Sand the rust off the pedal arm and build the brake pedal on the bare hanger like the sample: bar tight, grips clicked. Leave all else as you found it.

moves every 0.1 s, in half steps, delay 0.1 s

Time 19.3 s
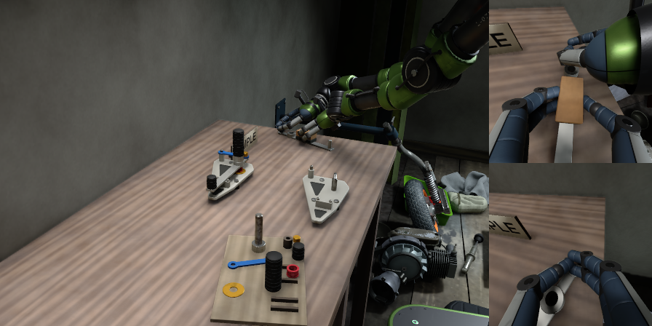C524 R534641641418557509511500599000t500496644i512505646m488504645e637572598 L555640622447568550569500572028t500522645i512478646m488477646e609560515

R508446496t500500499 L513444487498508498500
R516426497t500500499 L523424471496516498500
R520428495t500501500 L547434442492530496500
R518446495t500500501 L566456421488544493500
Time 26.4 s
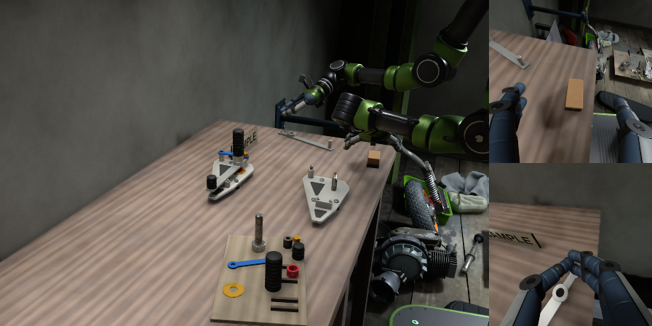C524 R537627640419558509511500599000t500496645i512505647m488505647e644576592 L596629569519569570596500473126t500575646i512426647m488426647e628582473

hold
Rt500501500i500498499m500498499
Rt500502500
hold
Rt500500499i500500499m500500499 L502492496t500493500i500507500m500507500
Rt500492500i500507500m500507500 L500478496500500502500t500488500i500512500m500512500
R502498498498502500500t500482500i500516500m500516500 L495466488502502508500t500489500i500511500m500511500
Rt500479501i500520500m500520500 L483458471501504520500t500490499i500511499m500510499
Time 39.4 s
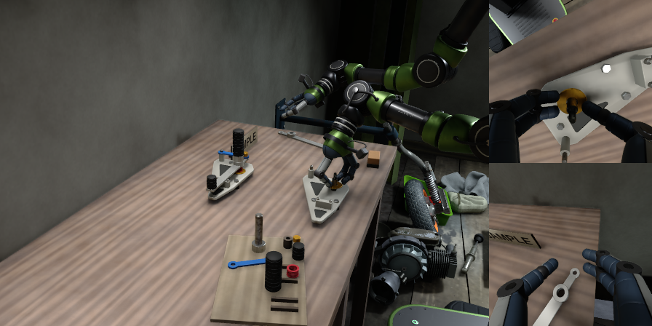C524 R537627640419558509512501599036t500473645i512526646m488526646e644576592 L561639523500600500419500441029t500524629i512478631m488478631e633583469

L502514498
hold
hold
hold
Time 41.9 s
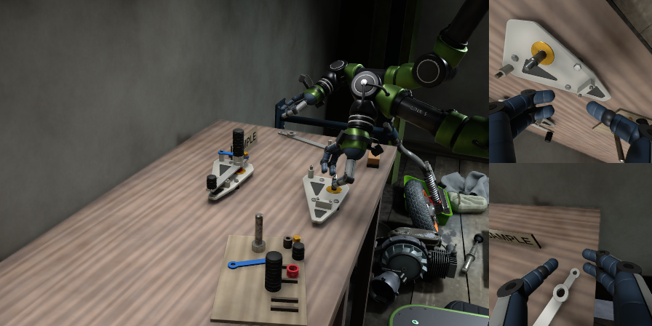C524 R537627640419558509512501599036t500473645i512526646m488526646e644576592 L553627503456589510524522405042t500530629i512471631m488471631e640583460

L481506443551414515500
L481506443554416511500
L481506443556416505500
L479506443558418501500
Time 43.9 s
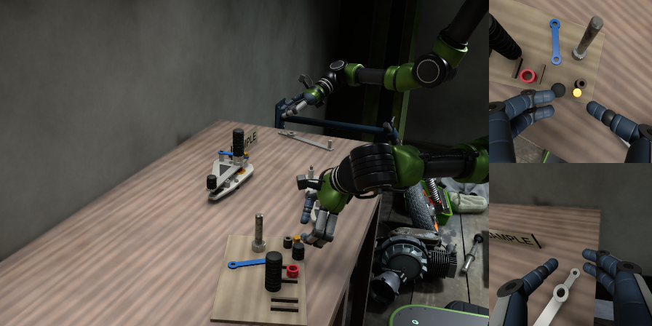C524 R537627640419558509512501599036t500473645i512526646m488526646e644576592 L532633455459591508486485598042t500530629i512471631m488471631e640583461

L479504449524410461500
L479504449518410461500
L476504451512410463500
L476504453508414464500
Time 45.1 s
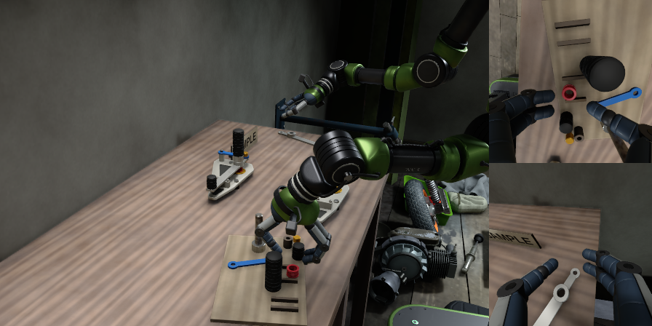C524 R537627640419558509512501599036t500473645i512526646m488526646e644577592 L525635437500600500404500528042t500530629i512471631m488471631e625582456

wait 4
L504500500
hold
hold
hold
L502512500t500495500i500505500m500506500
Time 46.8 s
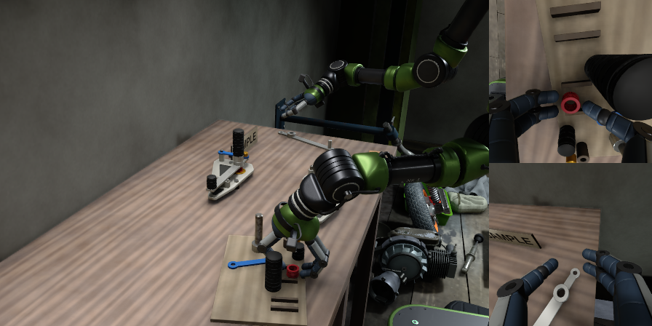C524 R537627640419558509512501599036t500473645i512526646m488526646e644577592 L525644437500600500404500528030t500524629i512477631m488477631e625582456

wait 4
Lt500495500i500505500m500505500
hold
Lt500495500i500505500m500505500
Lt500495500i500505500m500506500
Lt500495500i500505500m500505500
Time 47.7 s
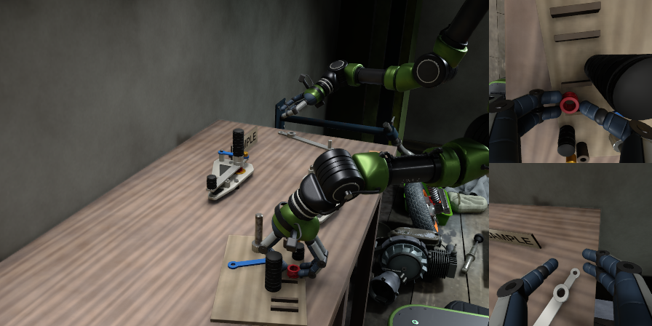C524 R537627640419558509512501599036t500473645i512526646m488526646e644577592 L525644437500600500404500528021t500520629i512481631m488482631e625582456

Lt500501500i500500499m500503500
Lt500498498i500502498m500502498
Lt500495496i500504497m500503497
Lt500493496m500503497
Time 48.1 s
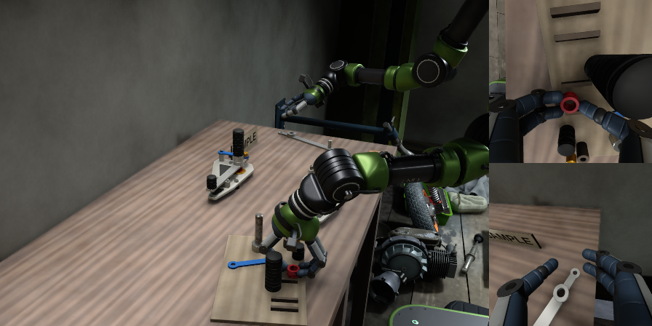C524 R537627640419558509512501599036t500473645i512526646m488526646e644577592 L525644437500600500404500528018t500519629i512483630m488484631e625582456

Lt500495498i500503499m500503498
L502492500
L502476500i500504499
L504454506500502500500
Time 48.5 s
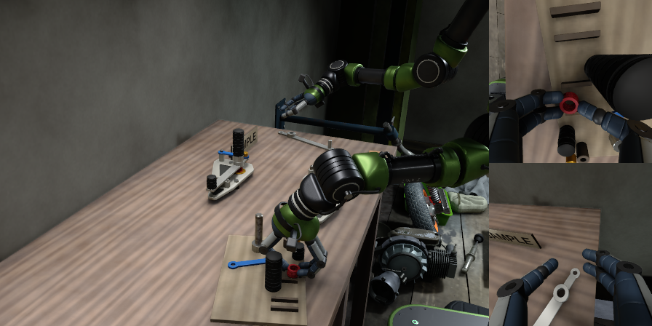C524 R537627640419558509512501599036t500473645i512526646m488526646e644577592 L525644437500600500404500528017t500517628i512482630m488484630e625582456

L509434520500506500500
L520430545500512500500m500504498
L532442574500520500500
L543460596500528500500t500495498i500505498
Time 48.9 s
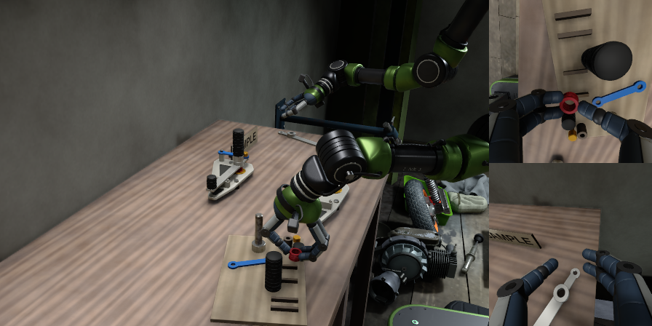C524 R537627640419558509512501599036t500473645i512526646m488526646e644577592 L526634441500600500405500531017t500517629i512483631m488484630e627582457

L548476613500532500500m500505498
L550484619502534500500
L552488621502534498500t500494498
L552488621502534498500
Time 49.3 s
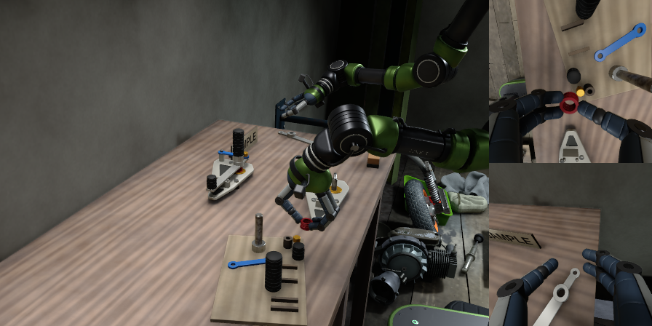C524 R537627640419558509512501599036t500473645i512526646m488526646e644577592 L534628460499600499412500548017t500517628i512483631m488484631e636583460

L552490619502534498500
L552490619502534500500
L550488621502534500500
L550488621502534500500
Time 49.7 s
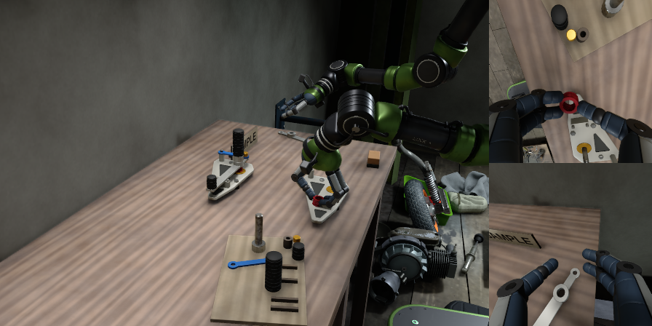C524 R537627640419558509512501599036t500473645i512526646m488526646e644576592 L544627481500600500424500565016t500517629i512482631m488484631e642583460

L550488621502534500500i500506497
L550488621502534500500
L550488619502534500500
L546490610502530498500
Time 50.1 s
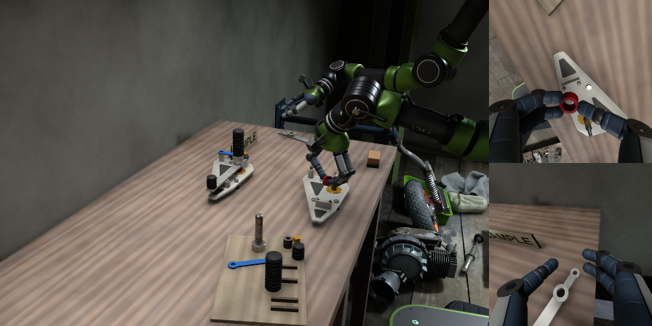C524 R537627640419558509512501599036t500473645i512526646m488526646e644576592 L553625503500600499440500580016t500517629i512482631m488484631e643583459

L539494594502526498500
L529504570502520500500
L518516541502512500500
L509520518
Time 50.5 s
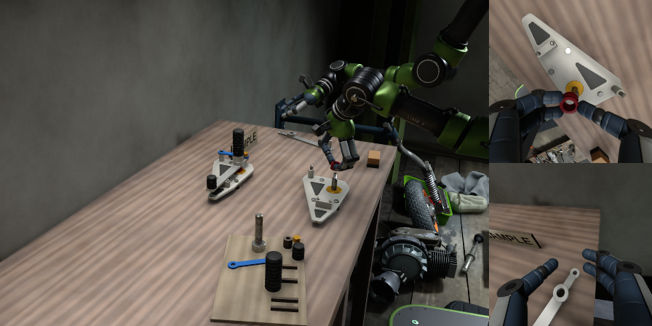C524 R537627640419558509512501599036t500473645i512526646m488526646e644576592 L560624520500600499454501589016t500517629i512482631m488484631e640583460

hold
hold
hold
L500500498
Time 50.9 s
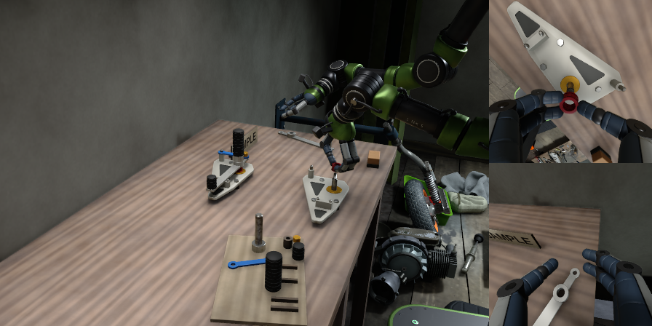C524 R537627640419558509512501599036t500473645i512526646m488526646e644576592 L561626523500600500456500590016t500517629i512482631m488484631e640583460

hold
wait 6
L500506498
L500514498
L500522498
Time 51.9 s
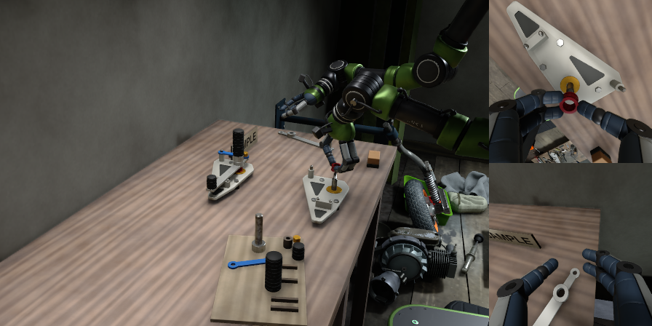C524 R537627640419558509512501599036t500473645i512526646m488526646e644576592 L561627523500600500456500590016t500517629i512482631m488484631e640583460

L502526498
L502530498
L502532498
L502534498
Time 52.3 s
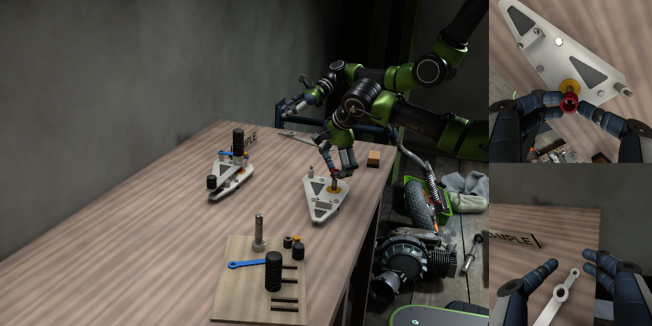C524 R537627640419558509512501599036t500473645i512526646m488526646e644576592 L561631523500600500456500590016t500517629i512482631m488484631e641583460

L502534498
L502530498
L502524498
L502518498
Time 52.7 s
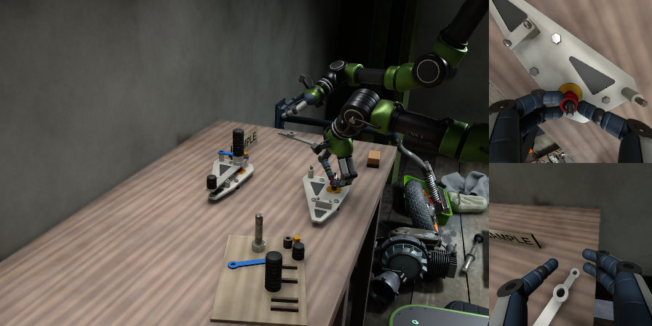C524 R537627640419558509512501599036t500473645i512526646m488526646e644576592 L561638523500600500456500590016t500517629i512482631m488484631e641583460

L500512498
L500506498
hold
L502500498
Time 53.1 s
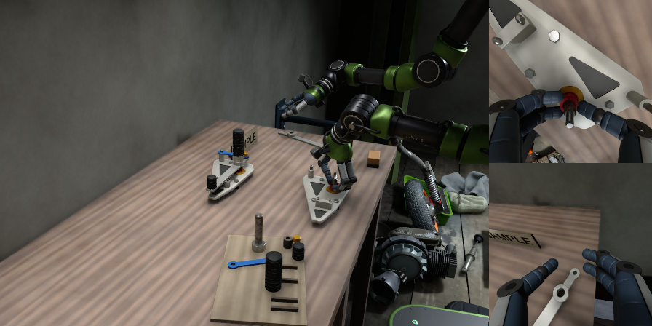C524 R537627640419558509512501599036t500473645i512526646m488526646e644576592 L561640523500600500456500590016t500517629i512482631m488484631e641583460

hold
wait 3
R504500494497502490500
R506502490493504478500
R509506486488508455500
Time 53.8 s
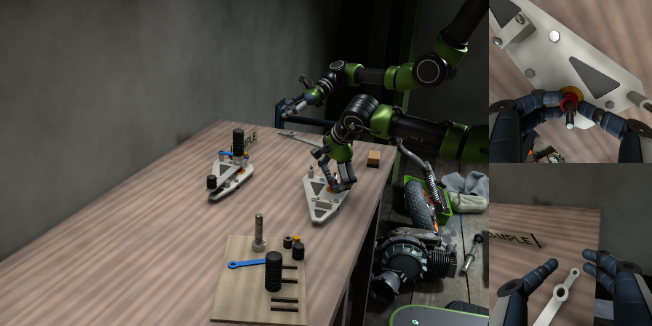C524 R537627640420559509512502599036t500473645i512526646m488526646e644576592 L561640523500600500456500590016t500517629i512482631m488484631e641583460

R511510483483510439500
R511514477480516423500
R513518475480518415500
R513518475484520413500
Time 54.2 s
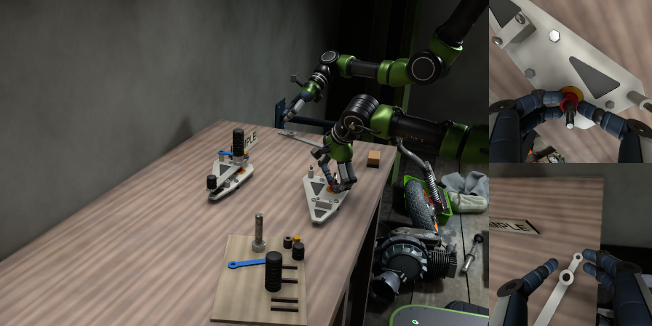C524 R540630637444583506519506598036t500473645i512526646m488526646e638574594 L561640523500600500456500590017t500517629i512483631m488484631e641583460

R513516479486518421500
R511512483491516437500
R509506486494510458500
R506502490497506476500 Lt500496498i500507496m500506497
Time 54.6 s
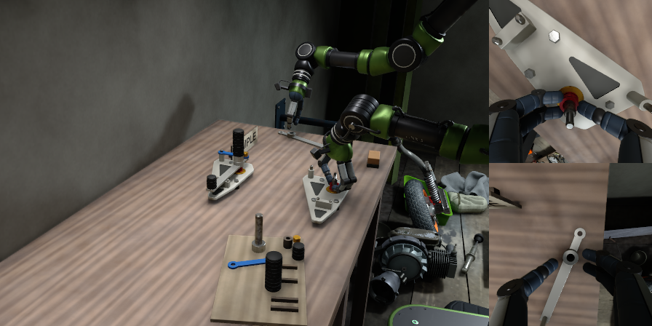C524 R543634634490599501532502595036t500473645i512526646m488526646e624565600 L561640523500600500456500590017t500517629i512483631m488484631e641583460

hold
hold
hold
hold
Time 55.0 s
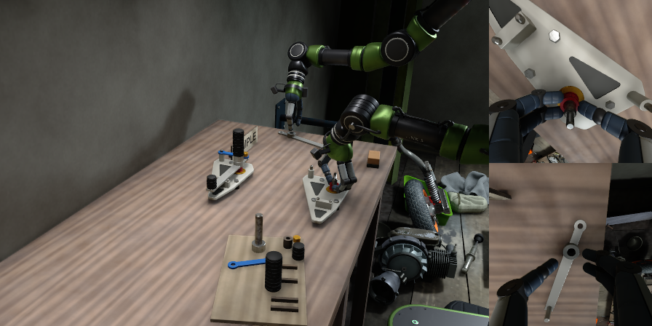C524 R543635632501600500535500594036t500473645i512526646m488526646e619562601 L561640523500600500456500590017t500518629i512483630m488485630e641583460

hold
hold
hold
hold
R498510500
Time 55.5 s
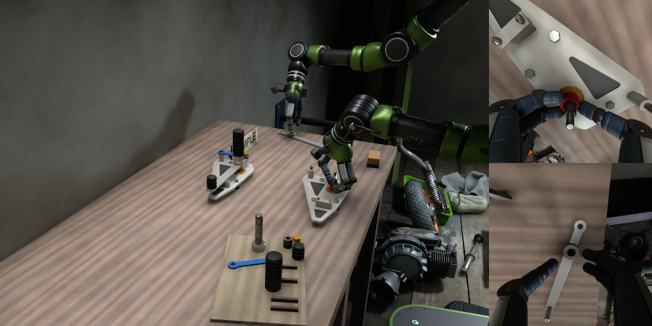C524 R543635633500600500535500594036t500473645i512526646m488526646e620562601 L561640523500600500456500590017t500518629i512483630m488485630e641583460

R496522502
R496532502
R500534500
R502528498
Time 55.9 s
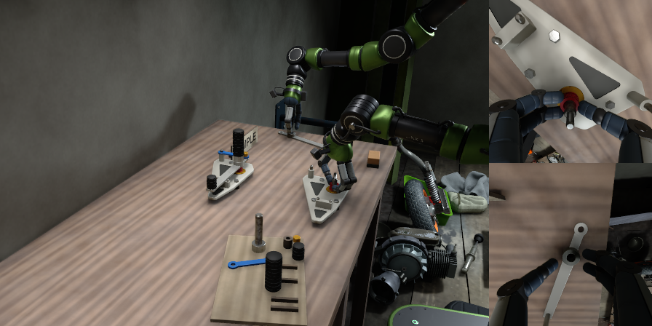C524 R543639633501600500535500594036t500473645i512526646m488526646e618560602 L561640523500600500456500590017t500518629i512483630m488485630e641583460

R502520498
R502510498
hold
hold
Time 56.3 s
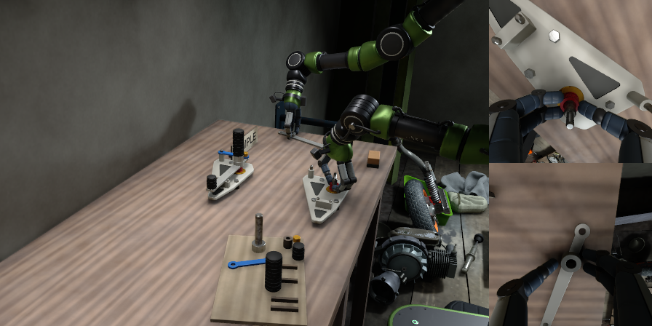C524 R543643633500600500535500594036t500473645i512526646m488526646e616559603 L561640523500600500456500590017t500518629i512483630m488485630e641583460

R502498498
hold
hold
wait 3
Rt500505500i500495500m500495500 Lt500497499i500503499m500502499
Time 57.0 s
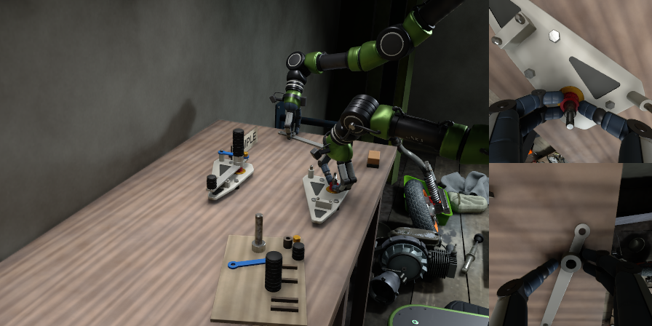C524 R543643633500600500535500594036t500473645i512526646m488526646e616559603 L561640523500600500456500590017t500518629i512483630m488485630e641583460

L500498498t500499500i500501500m500501500
Lt500502500i500498500m500498500
Rt500504500i500495500m500495500 L502498498t500503500i500497500m500497500
Rt500505500i500496500m500495500 L502498498t500504500i500496500m500496500
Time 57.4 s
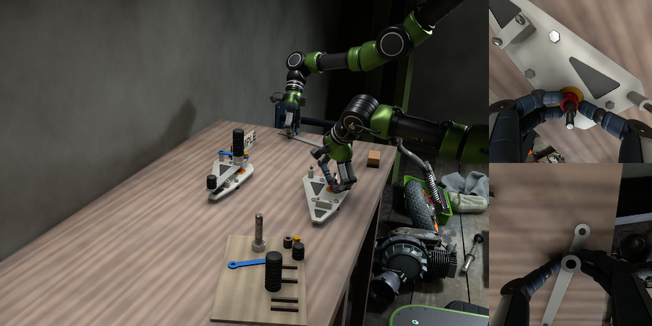C524 R543643633500600500535500594027t500477645i512522646m488521646e616559603 L561640523500600500456500590019t500519629i512482631m488484631e641583460

Rt500499500i500495500m500495500
Rt500505498i500496499m500497499 Lm500496500
Rt500517493i500488495m500488495 Lt500501500
Rt500529487i500481492m500481492 Lt500501500
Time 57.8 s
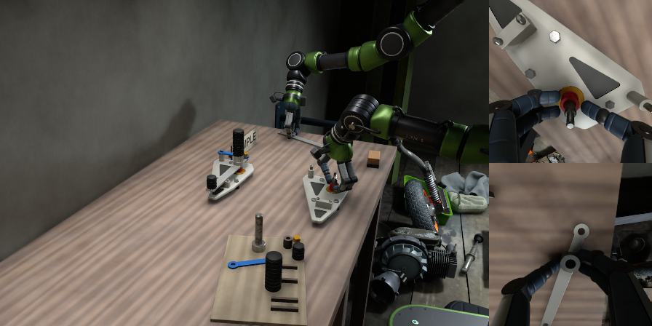C524 R543643633500600500535500594022t500479645i512518646m488518646e616559603 L561640523500600500456500590027t500522630i512478631m488479631e641583460

R502496498t500531484i500478490m500478490
R502482498t500529485i500477490m500478490
R502466496500498502500t500528486m500477490 L502496498
R498444492502494506500 L502484498
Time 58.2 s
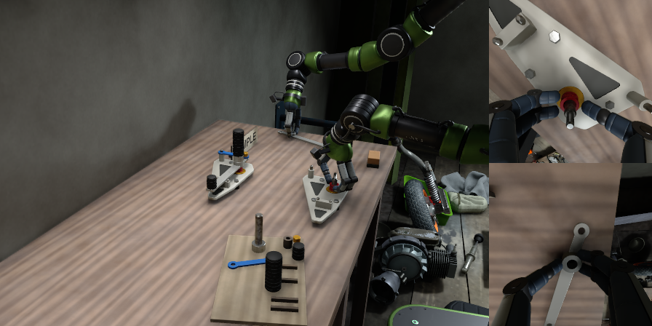C524 R543642633500600500535500594019t500482644i512518646m488518646e617559603 L561640523500600500456500590028t500523630i512478631m488478631e641583460

R497430486503486512500 L500470496
R489428473507474520500 L493446486500502500500
R486434461511462529500 L483432471
R482438451514454537500 L465434448500504500500
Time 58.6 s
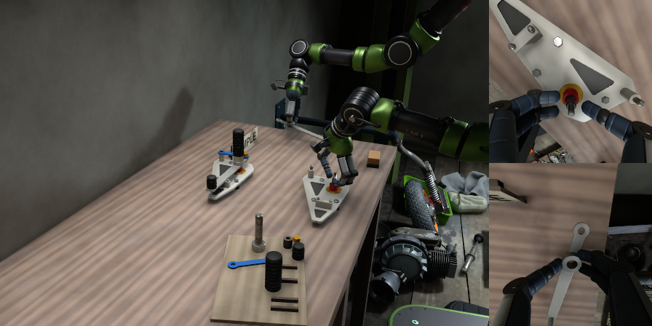C524 R541631630491600503525500597019t500482644i512518646m488518647e621564599 L560634522500600500457500590028t500523630i512478631m488478631e641583460

R481438445518448539500 L448448425500508500500
R481440443522444539500 L437464409500510500500
R483444443526444537500 L431474400500510500500
R485448443530444534500m500476489 L429480396500510500500
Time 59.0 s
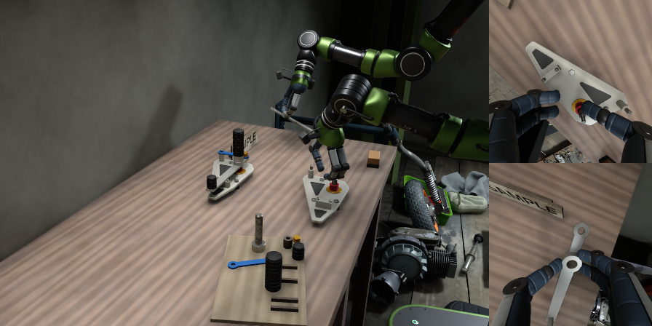C524 R536619620462592508490487599019t500482644i512518646m488518647e630572590 L549625507500600501461500592028t500523630i512478631m488478631e636583462

R489452445535444530500 L427480396498510500500
R491458445537444526500 L429480396498510500500
R495464446541444524500 L429480396498510500500
R499470446543444520500 L429482396500510500500
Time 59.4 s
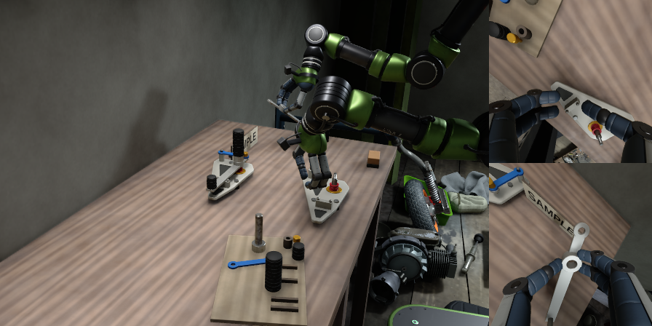C524 R533611611443581511462462584019t500482644i512518646m488518647e635576583 L536621488500600500467500594028t500523630i512478631m488478631e626582462

R501474444545446516500 L429482396500510502500
R505478444546446510500 L429480396500510502500
R507482446548446506500 L429480396498510500500
R511490448550446503500 L427480396498508500500
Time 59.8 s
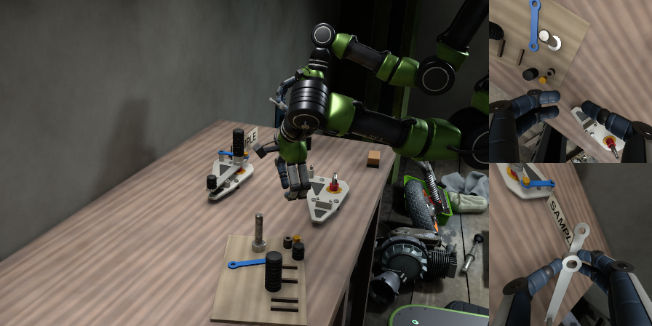C524 R533607601432573512442438553019t500482644i512518646m488518647e640578577 L522618470500600501473499596028t500523630i512478631m488478631e612579458

R513492449550446501500 L429482398498508500500
R515496447550446497500 L433488402500508500500
R515496447550446495500 L438500411500508500500
R517500447550448493500 L454528430500508502500
